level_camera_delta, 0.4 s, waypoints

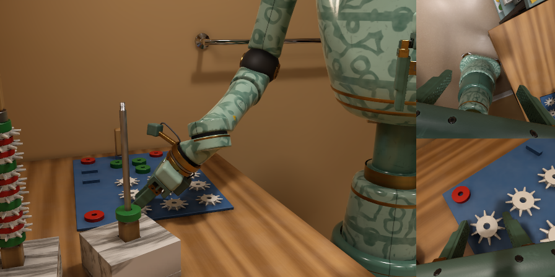R -142 366 791, -70 71 8, 11 -1 99, 57. L 326 111 557, 0 100 0, -95 0 30, 110. Base. Camera 393, 0 28 96, 100 -1 0

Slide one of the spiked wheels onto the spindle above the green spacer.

R500504500500499499460 L500500500 B500500500
